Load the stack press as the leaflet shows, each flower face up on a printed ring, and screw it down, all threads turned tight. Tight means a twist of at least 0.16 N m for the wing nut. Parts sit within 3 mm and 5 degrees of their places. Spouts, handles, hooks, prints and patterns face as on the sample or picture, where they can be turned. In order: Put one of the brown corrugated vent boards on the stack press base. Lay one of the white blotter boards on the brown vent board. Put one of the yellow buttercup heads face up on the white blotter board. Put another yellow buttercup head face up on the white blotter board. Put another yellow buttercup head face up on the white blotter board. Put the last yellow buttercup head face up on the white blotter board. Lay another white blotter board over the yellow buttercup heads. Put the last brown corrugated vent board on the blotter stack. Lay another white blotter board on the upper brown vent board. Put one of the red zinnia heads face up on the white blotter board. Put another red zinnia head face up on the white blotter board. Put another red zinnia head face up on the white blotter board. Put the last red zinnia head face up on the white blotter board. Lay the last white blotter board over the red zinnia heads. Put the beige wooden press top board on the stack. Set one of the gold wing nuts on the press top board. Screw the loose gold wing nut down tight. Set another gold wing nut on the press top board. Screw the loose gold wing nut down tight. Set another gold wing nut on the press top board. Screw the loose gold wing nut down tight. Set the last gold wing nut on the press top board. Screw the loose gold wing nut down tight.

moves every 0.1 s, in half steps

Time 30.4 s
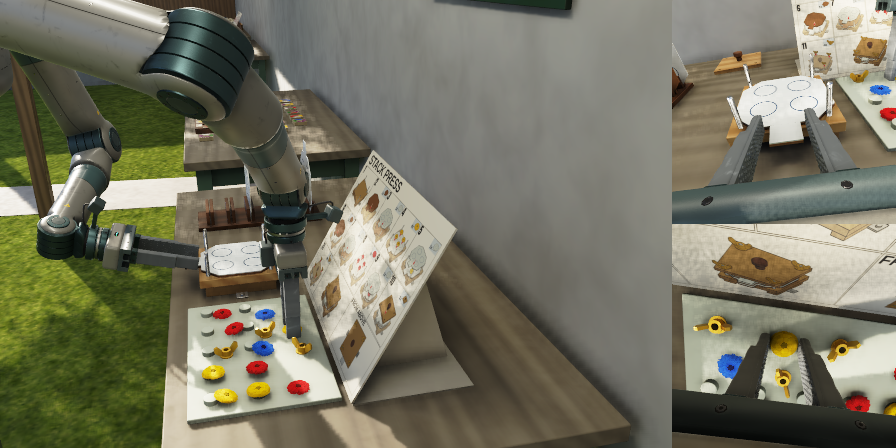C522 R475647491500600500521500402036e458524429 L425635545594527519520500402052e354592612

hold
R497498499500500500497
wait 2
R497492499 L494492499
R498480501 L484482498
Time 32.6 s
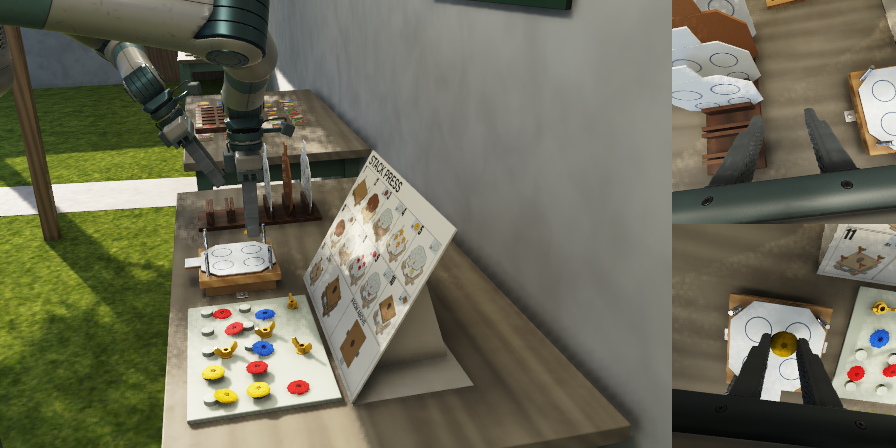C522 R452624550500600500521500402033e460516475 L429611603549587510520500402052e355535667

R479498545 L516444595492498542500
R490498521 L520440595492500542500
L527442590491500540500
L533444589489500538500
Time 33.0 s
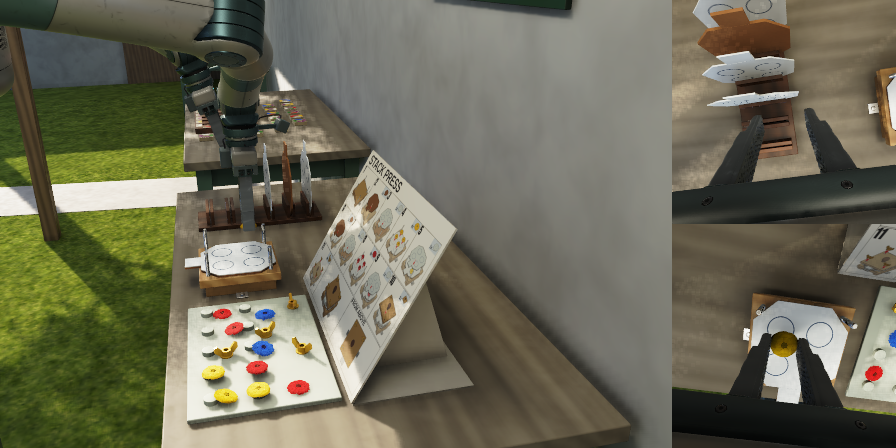C522 R450624556500600500521500402033e458517481 L433602620526596506520501402052e354520672

L533452574491498533500
L528464556495500525500
L517476532497500517500
L507488514
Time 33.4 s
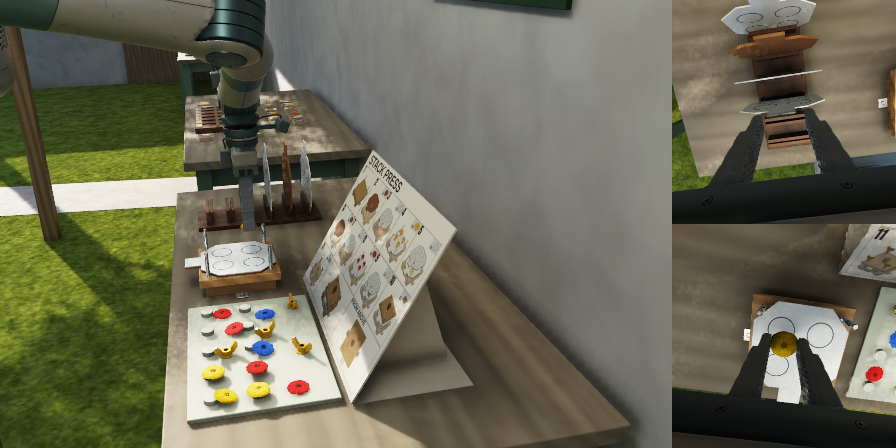C522 R450624557500600500521500402033e458517481 L439596631511599502521499402052e359515672

hold
hold
hold
L499498498
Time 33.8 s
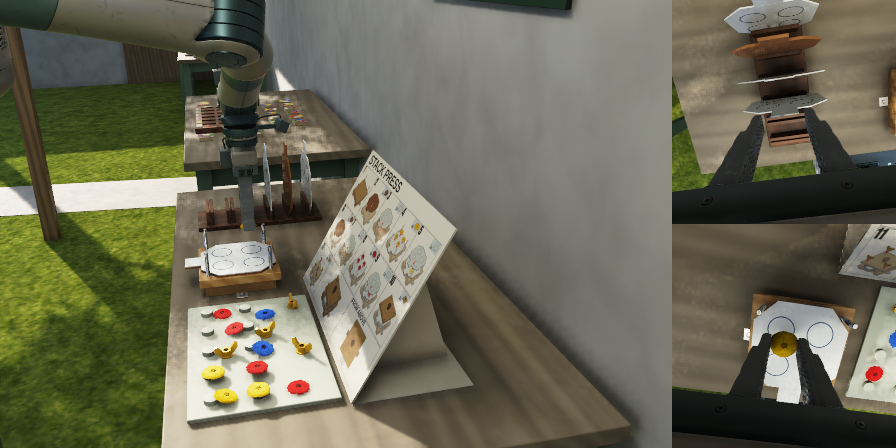C522 R450624556500600500521500402033e458517481 L439595632509600501521500402052e359515672

hold
R499498496 L501498497
L499498496
hold
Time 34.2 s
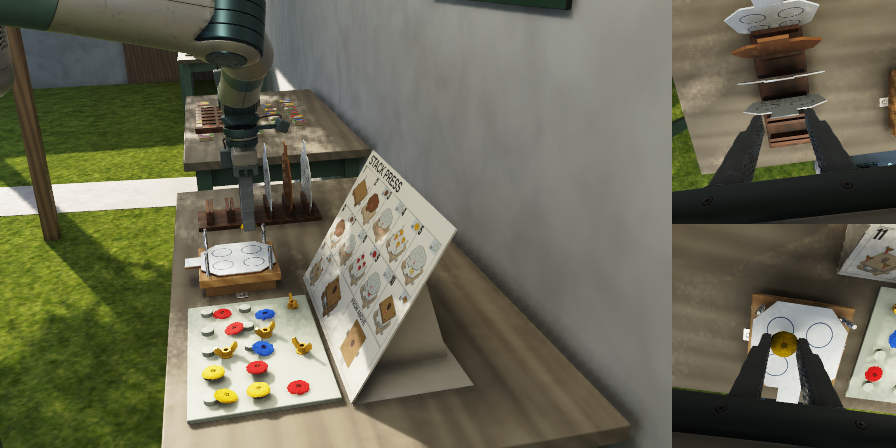C522 R450624556500600500521500402033e459517481 L439595632509600501521500402052e360515671

hold
hold
R498508501
R498520504
R497540507
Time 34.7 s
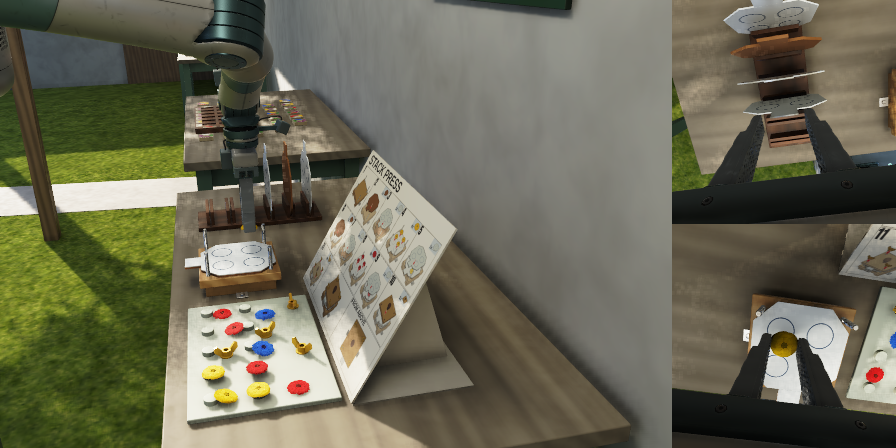C522 R450625557500600500521500402033e458518481 L439595632509600501521500402052e360515671

R497554507
R498558504
R500550500
R498534497
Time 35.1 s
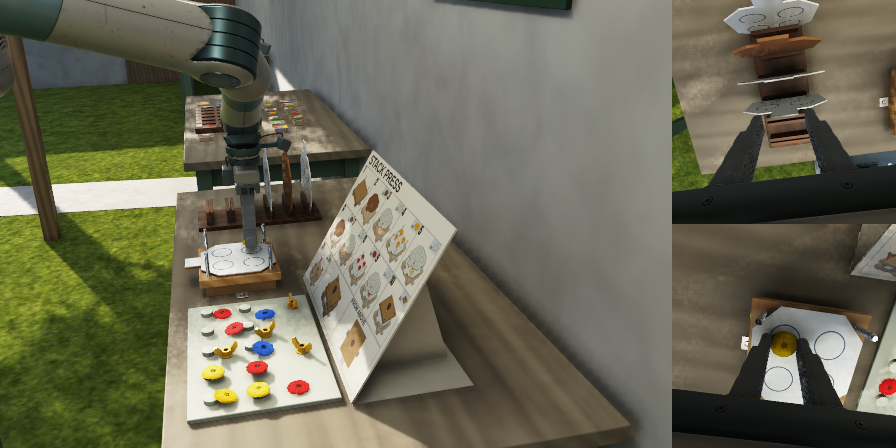C522 R450634558500600500521500402033e456525483 L439595632509600501521500402052e360515671

R498518497
hold
R499500498502500499507
hold
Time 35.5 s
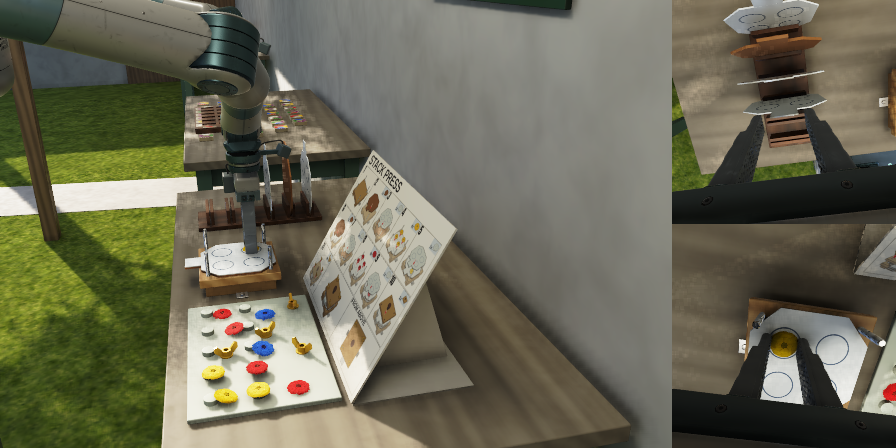C522 R450637558500600500521500402037e455527484 L439595632509600501521500402052e360515671

hold
hold
R499496498
R499486498
R498472497e505480504
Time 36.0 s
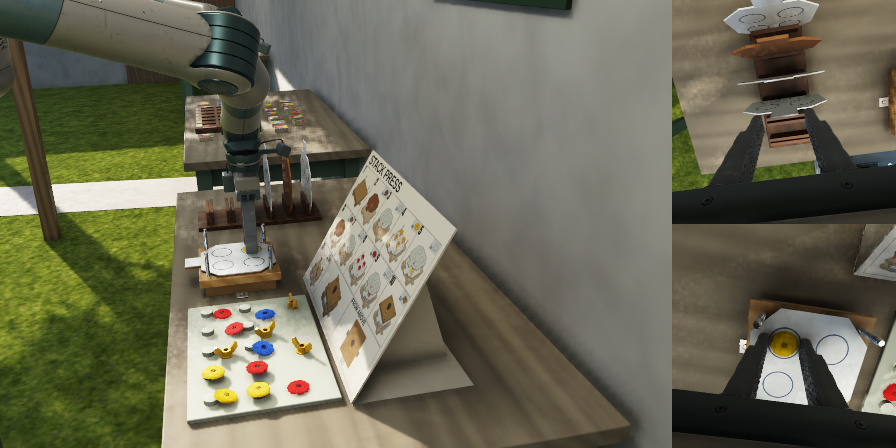C522 R450636558500600500521500402040e455527483 L439595632509600501521500402052e360515671

R499450491e512462497
R501434480
R506432455
R510444428
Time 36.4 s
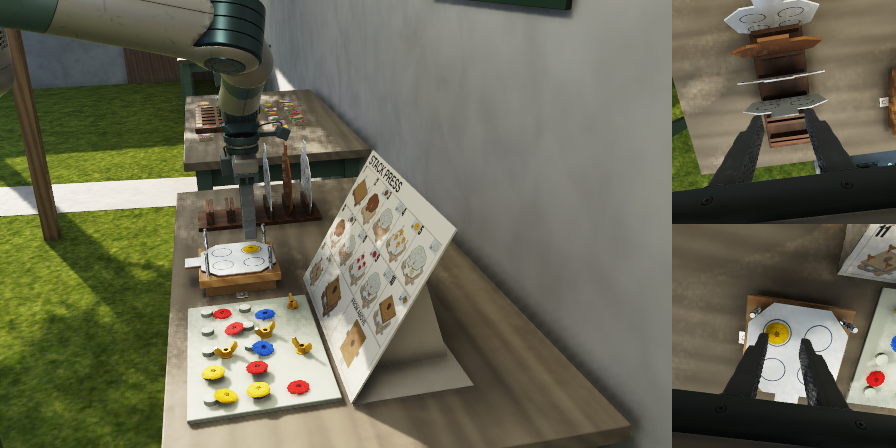C522 R450626554501600501521501402040e458519480 L439595632509600501521500402052e360515671

R513466400 L499496496
R514484385e523474401
R515498375e517482395
R515504375e511486394
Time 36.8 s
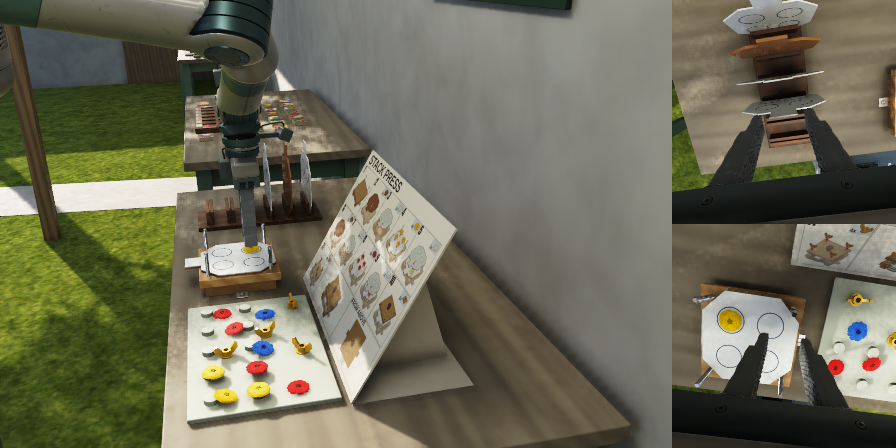C522 R453623534501600501521501402040e463514463 L440595632509600501521500402052e360515671

R515508375e506490393
R516512372e500494392
R516514372e496492392
R516514372
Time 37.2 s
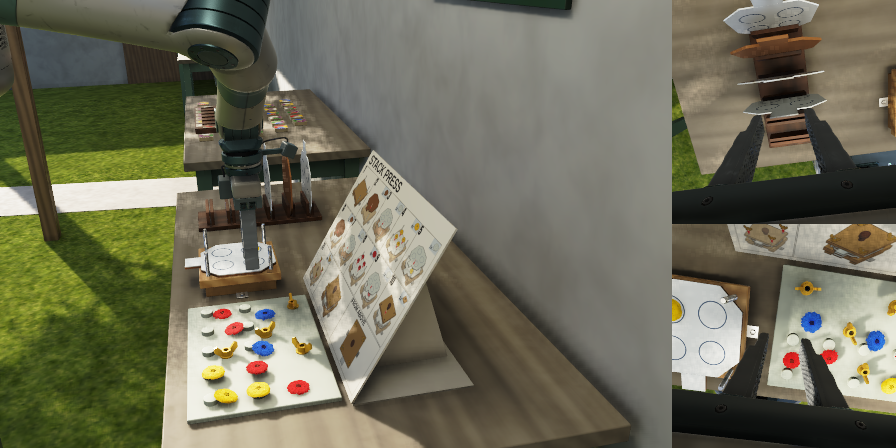C522 R456625512500600501521501402040e463512443 L439595632509600501521500402052e360515671

R516516372
R517516371
R517518371e469508386
R517518371e461514380
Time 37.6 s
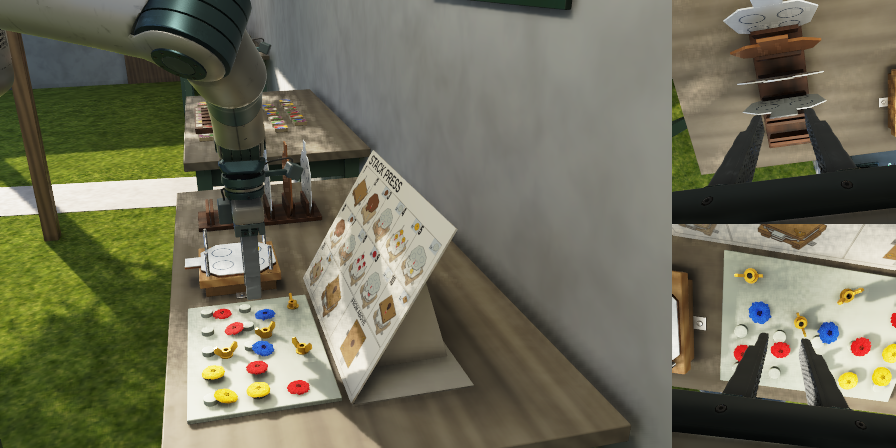C522 R459628493500600501521501402040e459512423 L439595632509600501521500402052e359515671

R516518369
R516518369
R517518371e450506399
R516518372e445510402
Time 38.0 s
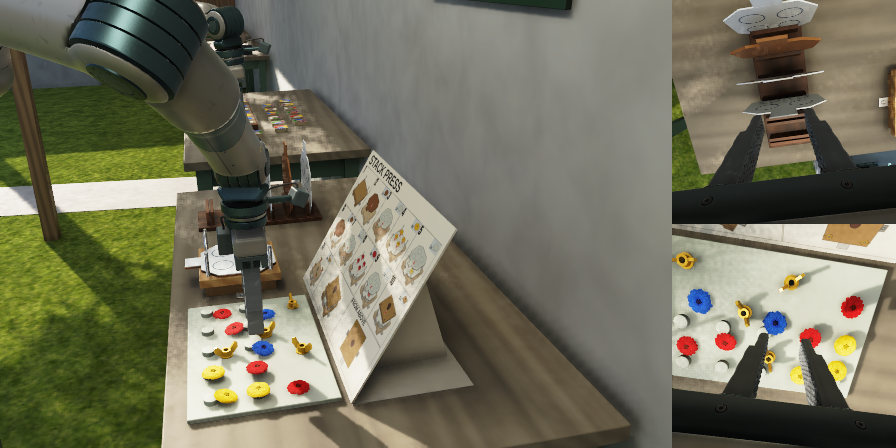C522 R463632468500600501521501402040e451513403 L439595632509600501521500402052e359515671

R515518375
R516516384
R512512406
R508510432
